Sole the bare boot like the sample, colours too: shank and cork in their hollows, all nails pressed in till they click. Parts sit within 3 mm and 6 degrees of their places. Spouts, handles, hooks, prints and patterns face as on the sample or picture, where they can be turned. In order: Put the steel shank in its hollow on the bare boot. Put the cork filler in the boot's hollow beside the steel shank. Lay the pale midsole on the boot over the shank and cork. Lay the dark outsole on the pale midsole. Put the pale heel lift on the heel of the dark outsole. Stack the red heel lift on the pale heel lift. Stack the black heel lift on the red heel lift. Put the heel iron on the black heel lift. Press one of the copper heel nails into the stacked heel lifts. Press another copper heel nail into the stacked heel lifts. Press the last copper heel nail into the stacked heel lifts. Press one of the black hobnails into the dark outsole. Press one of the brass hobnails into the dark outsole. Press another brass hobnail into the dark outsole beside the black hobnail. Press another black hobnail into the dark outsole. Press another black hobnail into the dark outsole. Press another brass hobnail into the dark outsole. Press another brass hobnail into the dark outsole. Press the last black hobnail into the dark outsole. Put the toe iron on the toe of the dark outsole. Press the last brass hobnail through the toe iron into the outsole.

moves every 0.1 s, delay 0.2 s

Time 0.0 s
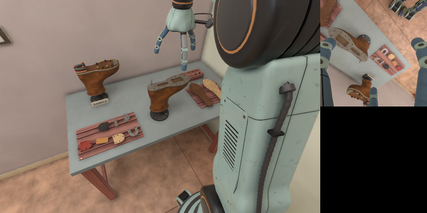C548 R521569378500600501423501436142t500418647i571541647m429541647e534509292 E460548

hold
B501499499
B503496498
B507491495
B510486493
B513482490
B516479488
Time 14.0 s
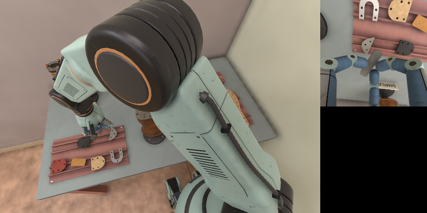C560 R443646313500600500401500514013t500480633i509507631m490507631e501528285 E486560

R531466505500514500500
R532466505500514499500
R533467505500513499500
R534467506499514499500
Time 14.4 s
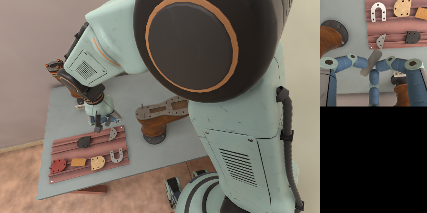C560 R456631315499600500406499535013t500480633i509507631m490507631e515517281 E486560

R534468506499514499500
R534471506500514499500
R535473505500515499500
R534475505500516499500
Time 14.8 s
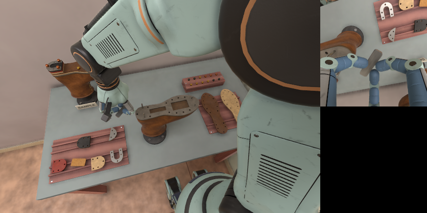C560 R471616317500600500416500554013t500480633i509507631m490507631e530508275 E486560

R533479505500516499500
R532484506500517500500
R531490505500517500500
R527497505500517499500
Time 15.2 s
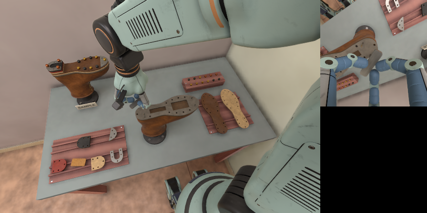C560 R486606320500600500431500573013t500480633i509507631m490507631e542504268 E486560

R524505504500518499500
R520515504500518499500
R517522503500518499500
R512528502500516499500
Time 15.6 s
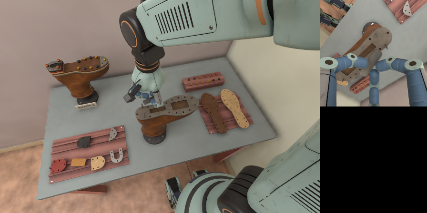C560 R498606322500600500453500588013t500480633i509507631m490507631e548502264 E486560

R506530501500513500500
R503525501500509500500
R501517500500506500500
R500508500
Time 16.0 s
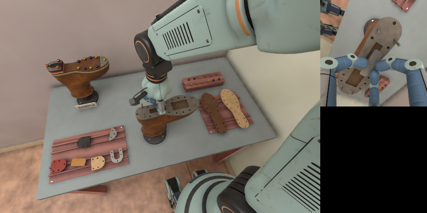C560 R502619322500600500474501597013t500480633i509507631m490507631e546503267 E486560

hold
R500500500
hold
R500501500
R500504501
R500507501
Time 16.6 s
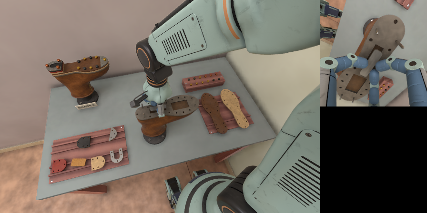C560 R502622322500600500477500597013t500480633i509507631m490507631e544504269 E486560

R499508501
R499506501
R500505501
R500504500
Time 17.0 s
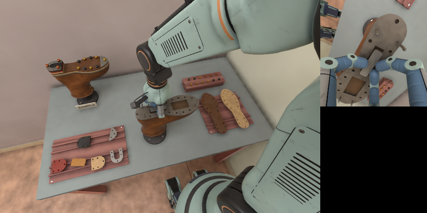C560 R502624323500600500477500597013t500480633i509507631m490507631e543504271 E486560

R500502500
hold
hold
Ri499498499m500498500
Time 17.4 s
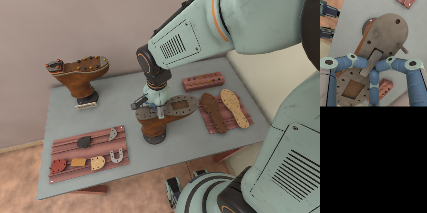C560 R502626323500600500477500597013t500480633i509507631m490507631e542505272 E486560

Rt500501499i503500500m497500501
Rt500499500i508503501m493503502
Rt500498500i509503502m492503502
Ri508503501m493503501
Ri504502501
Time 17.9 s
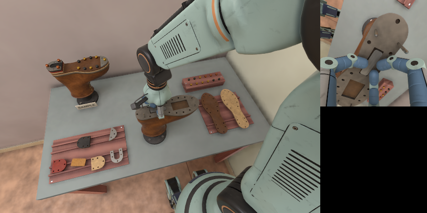C560 R502626323500600500477500597018t500480633i513508632m486508632e542505272 E486560

hold
hold
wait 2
R500493500t500490500i509505500m491505500
R499483499501501500500
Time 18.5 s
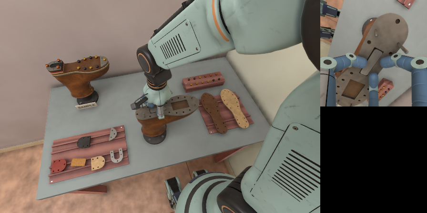C560 R502626323500600500477500597027t500478633i519511633m481511633e542505272 E486560

R496472498500504500500t500491500
R492465496500507500500
R482467491500510500500
R471474486500512500500
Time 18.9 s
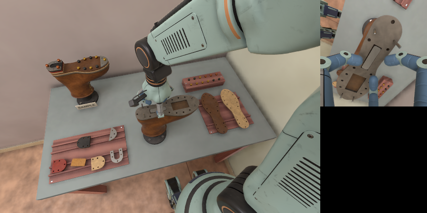C560 R501619323500600500480500598045t500469633i526515633m473515633e545503268 E486560

R462488483499512500500
R458502482499511500500
R458513482500510500500
R458519481500509500500
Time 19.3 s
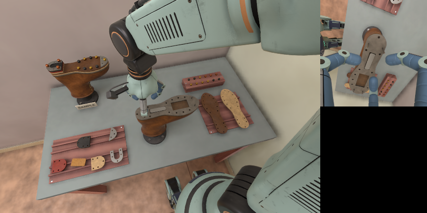C560 R490608317500600500496500600048t500468633i527516633m472516633e545503265 E486560

R460523481500508500500
R461526481500508501500
R461528482500507501500
R462529483499507501500
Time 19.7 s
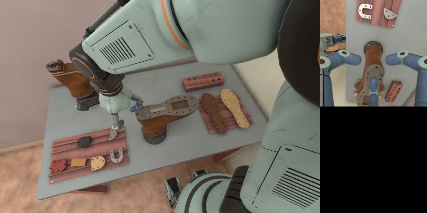C560 R472615309501600501510499599048t500468633i528516633m472516633e534506270 E486560

R463530484500507501500
R463531484500507501500
R463531483500506501500
R464532483500506501500
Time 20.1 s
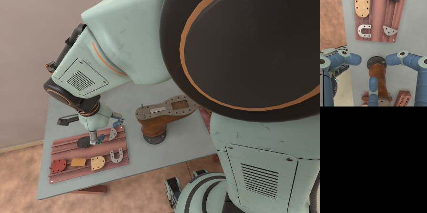C560 R455628301501600500522499598048t500468633i528516633m472516633e518513274 E486560

R465532484500507501500
R465532484500507501500
R465534484500507501500
R466535485500507501500
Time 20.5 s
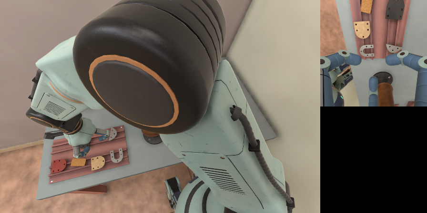C560 R439642294501600500531499595048t500468633i528516633m472516633e502523275 E486560

R468536486500507501500
R470537486500507501500
R474537489500506501500
R480534491500505501500
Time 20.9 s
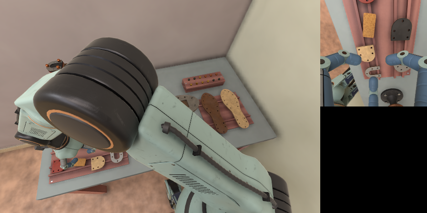C560 R424657287501600500542500591048t500468633i528516633m472516633e487536274 E486560

R489526495500504501500
R495518498500503501500
R499509500
hold
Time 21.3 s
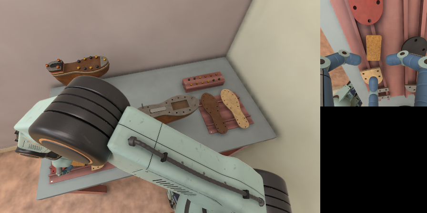C560 R415672283500600500549500587048t500468633i528516633m472516633e478549273 E486560

R500500500500500500500
hold
hold
R500506501
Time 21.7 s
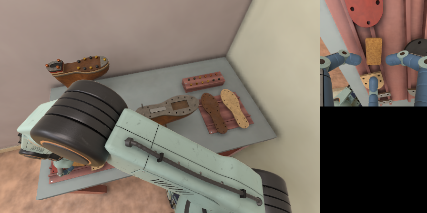C560 R415674283500600500550500587048t500468633i528516633m472516633e477551273 E486560

R500512501
R500514501
R500513500500499500500
R501511500
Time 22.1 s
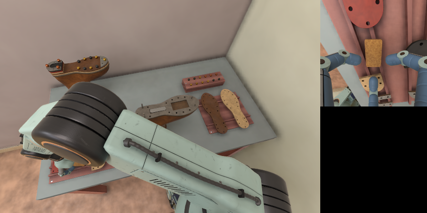C560 R414677283500600500550500587048t500468633i528516633m472516633e476553273 E486560

R501509500
R500505500
hold
hold
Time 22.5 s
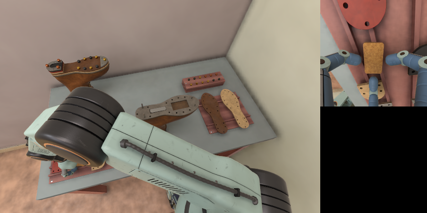C560 R415681283500600500549500587048t500468633i528516633m472516633e474556274 E486560

Rt500505500i495497500m504498500
hold
Rm504498500
Rt500506500i495497500m504498500
Rt500506500i495497500m504498500
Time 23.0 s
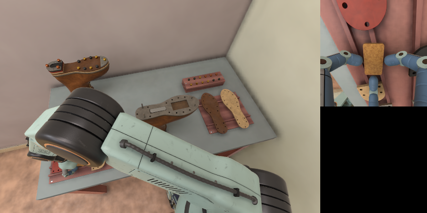C560 R415682283500600500549500587042t500471633i525514633m475515633e474556274 E486560

Rt500500499i499500500m504498500
Rt500500499i498498499m501499500
Rt500502498i495496497m503498498
Rt500504498i494496496m503498497
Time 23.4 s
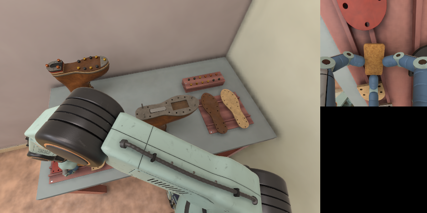C560 R415682283500600500549500587036t500474633i522513634m478513633e474556274 E486560

Rt500505498m504498498
Ri495496497
hold
Rt500504498
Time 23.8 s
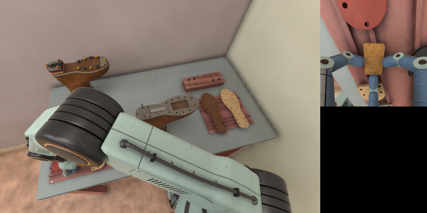C560 R415682283500600500549500587034t500474633i521513633m479512631e474556274 E486560

hold
hold
R500496500
R500490501
R504482502i496494497m502499499
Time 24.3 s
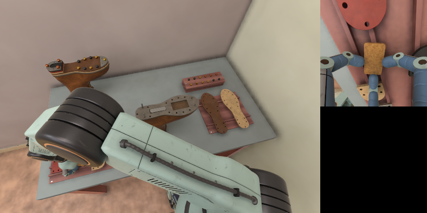C560 R415682283500600500549500587034t500474633i521513633m479512631e474556274 E486560

R510477504500499500500
R518471507500498500500
R526465510500498500500
R530462512500498500500
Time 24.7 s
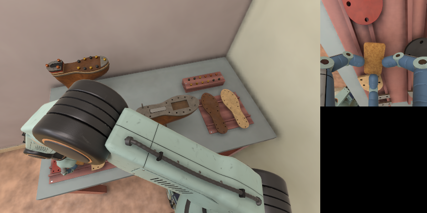C560 R417675284500600500548500587034t500474633i521513633m479511632e478550274 E486560

R532462512500497499500
R533463513500497499500
R533463513500497499500
R535464514500498499500
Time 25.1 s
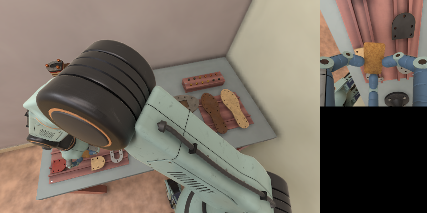C560 R429659289499600500545500589034t500473633i521512633m480511632e490534275 E486560

R535464514500498499500
R535465513500497499500
R535464513500497499500
R535465514500498499500
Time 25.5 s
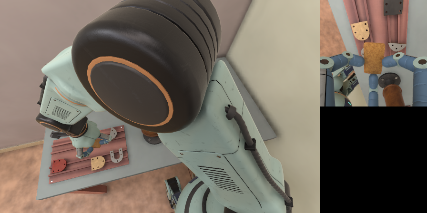C560 R444643295499600501542500591034t500473633i521512633m480511632e505520276 E486560

R535466515499498499500
R536467515499497499500
R538468515500497499500
R539471515500497500500
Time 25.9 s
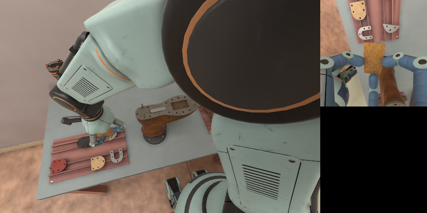C560 R460627301499600500538500592034t500473633i521512633m480511632e523510273 E486560

R541474516500497500500
R542477517500497499500
R544481518500497499500t500505497m501499500
R546487519500497499500
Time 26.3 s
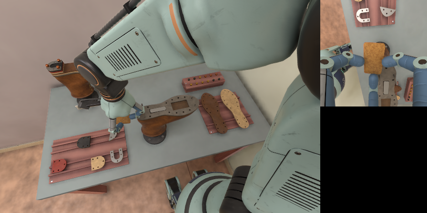C560 R477614307499600500534500594034t500473633i521512633m480511632e539504268 E486560

R546493519501496499500
R547501519501496499500
R547508519500497499500
R545516520500497499500
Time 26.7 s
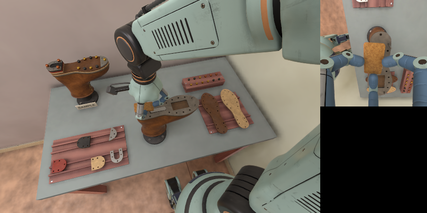C560 R497608315499600500529500596034t500473633i521512633m479511632e550502261 E486560

R541522518500497499500
R536526515501497499500
R530526513501498499500
R521521510501498499500
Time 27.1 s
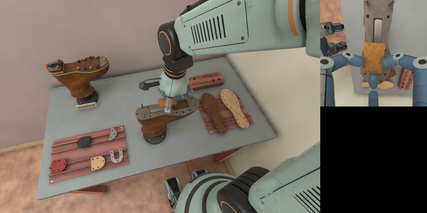C560 R519616324499600500524501597034t500473633i521512633m479511632e551502262 E486560

R513515506
R506508503
hold
R500500500
